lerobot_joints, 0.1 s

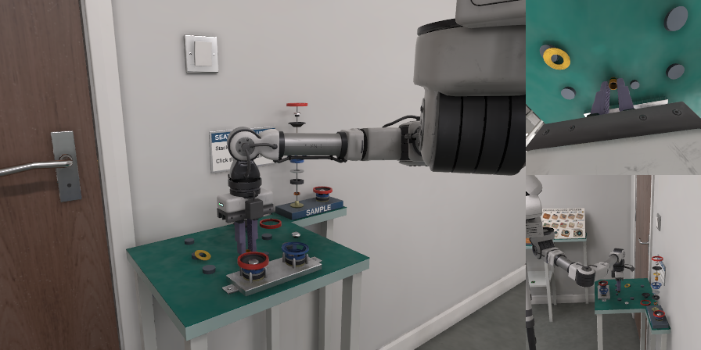R joints 66 79 -93 117 -101 92 -116, 667 -49 27, 0 0 -100, -22 -97 0, 15. Torso joints 632. Base. Camera 121 467 354, 67 -70 -22, -73 -69 -2
{"j1.pos": 66.2, "j2.pos": 79.0, "j3.pos": -93.1, "j4.pos": 117.4, "j5.pos": -101.1, "j6.pos": 92.3, "j7.pos": -115.8, "grip.pos": 14, "t1.pos": 632.2, "forward.pos": 0.0, "left.pos": 0.0, "turn_left.pos": 0.0}

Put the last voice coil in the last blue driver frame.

{"j1.pos": 66.6, "j2.pos": 80.1, "j3.pos": -91.7, "j4.pos": 118.4, "j5.pos": -99.5, "j6.pos": 93.2, "j7.pos": -115.4, "grip.pos": 11, "t1.pos": 632.2, "forward.pos": -0.1, "left.pos": -0.1, "turn_left.pos": 0.0}
